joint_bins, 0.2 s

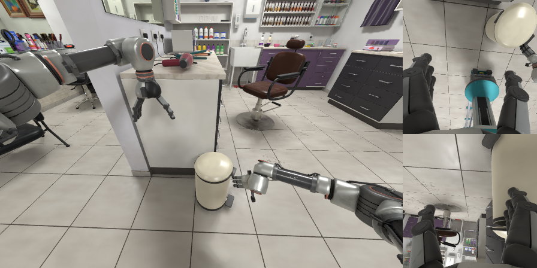R joints 58 44 -85 94 -154 60 154, 633 -266 341, 63 -10 -77, -2 99 -14, 126, tips 0 -75 145, 23 74 147, 0 74 147, -23 74 147. L joints 115 28 -106 61 -69 97 -58, 643 203 770, 0 0 -100, 0 -100 0, 126, tips 0 76 145, 23 -74 147, 0 -74 147, -23 -74 147. Torso joints 293. Camera 138 1 1040, 81 1 -58, 1 -100 0

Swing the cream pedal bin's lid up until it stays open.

134 132 129 136 135 134 125 255 128 128 128 128 128 128 128 128 128 128 128 128 128 128 128 128 128 128 128 255 128 128 128 128 128 128 128 128 128 128 128 128 128
